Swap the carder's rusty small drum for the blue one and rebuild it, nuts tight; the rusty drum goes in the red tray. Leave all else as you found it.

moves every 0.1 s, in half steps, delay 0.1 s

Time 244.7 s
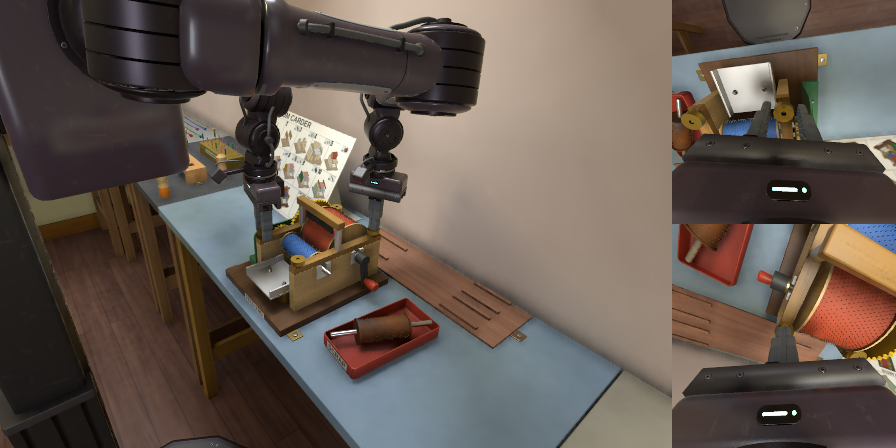C530 R527612441500600500409500542000e532519372 L468615436500600500455500590030e430523494

R496488497
hold
hold
hold
hold
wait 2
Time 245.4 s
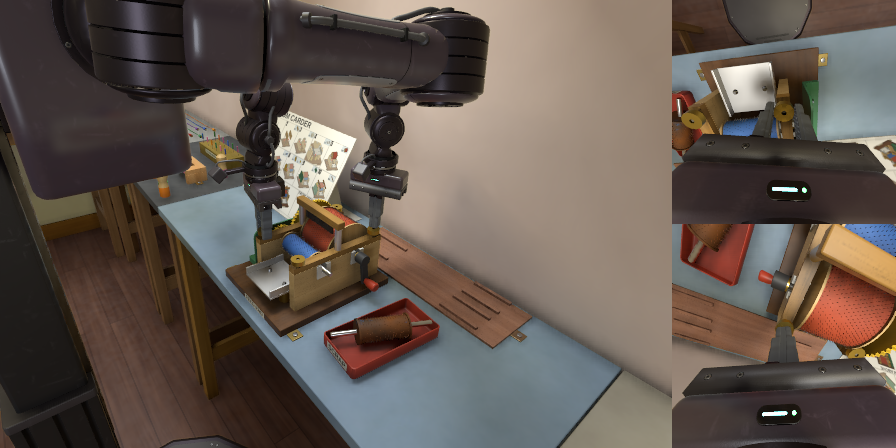C530 R527611441500600500409500543000e533517372 L468615436500600500456500590027e430523494

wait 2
R498500498500454500500 L498500498502544500500
R498500498500408500500 L498500498502588500500e512478499
R498498498502392500500 L498500498500602500500
R498498498502392500500e497472512 L498500498500602500500
R498498498500392500500 L498500498500602500500
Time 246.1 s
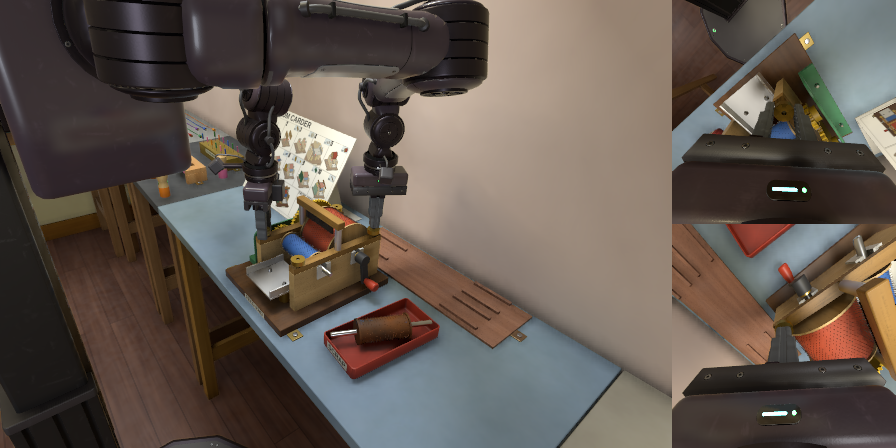C530 R527611441500600500402500479000e533513372 L468615436500600500516500599027e432519494

R498498498500390500500 L498498498500604500500e512476497
R498498498500390500500 L498498498500604500500
R498498498500392500500 L498498498500604498500e509474495
R498498498500392500500e490470517 L498498498500602498500
R498498498502390500500 L498498500500602500500
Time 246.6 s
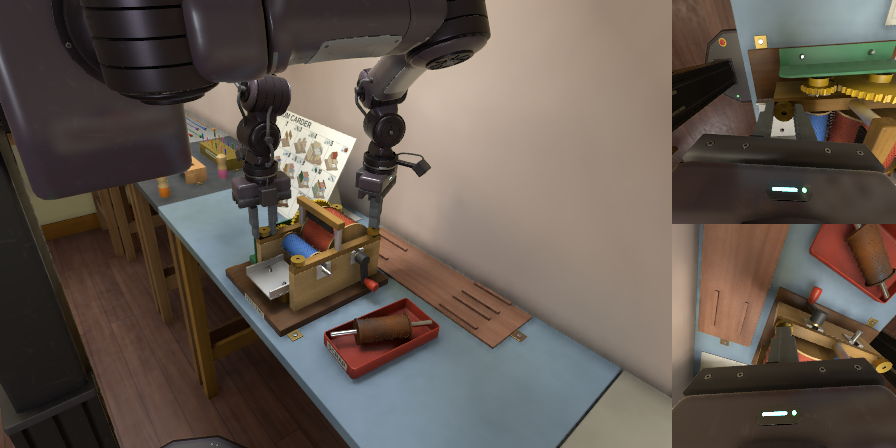C530 R527611441499600500469499405000e531506376 L468615436500600499591500541027e435513493

R498498498502390500500 L498498500500604500500
R500500498500392500500 L498498500500604498500e511472493
R498498498500392500500e495496509 L498498500500604498500
R498498498502392500500e498506504 L498498500500602498500
R500500498502392500500e498506504 L498498498500602498500
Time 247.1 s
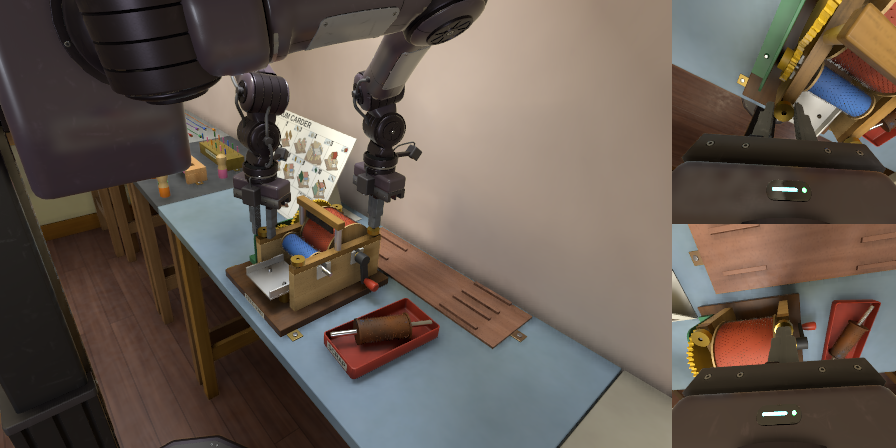C530 R527611441499600500567500426000e529499378 L468615436499600500584500446027e438506490

R498498500500390500500e500508502 L498498498500604498500
R498498498500390500500 L498498498500604498500
R498500498500390500500e495500509 L498498498500604498500
R496498498502392500500e500508502 L498498498500602498500e500496498
R498498498502392500500e502508500 L498498498500602500500e495504505
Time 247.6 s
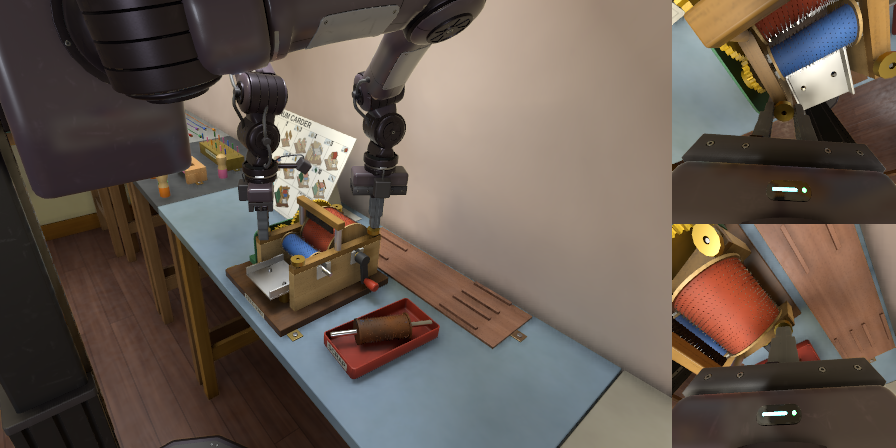C530 R527611441500600500598500521000e529499379 L468615436500600500502500400027e442498487

R498498498500390500500e497504506 L498498498500604500500e497506504
R498498498500390500500e497502506 L498498498500604500500e498500502
R498498498500392500500 L498498498500602500500e498500502
R498498498500392500500 L498498498500604500500
R498498498502390500500 L498498498500604500500e498502502
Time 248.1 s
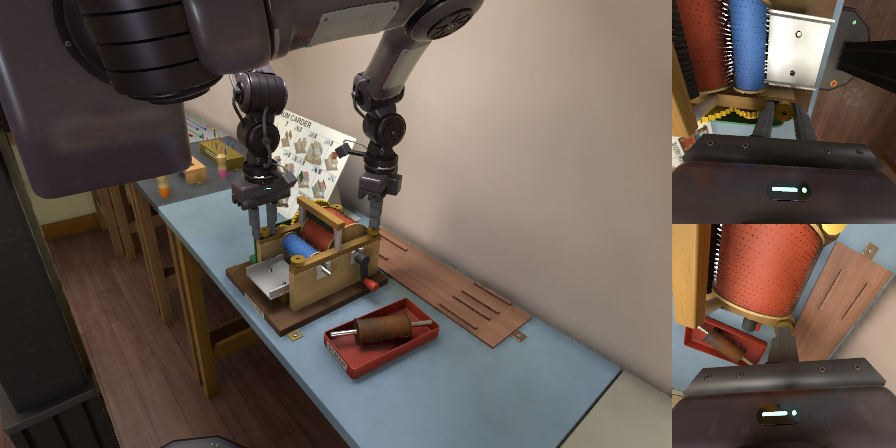C530 R527611441500600500532500595000e529498379 L468615436500600500418500443027e442499487

R498500498502398500500 L498498498500596500510
R498506498500438500500 L498498498500560500509
R498514496500478500500
R498518496
R498518498
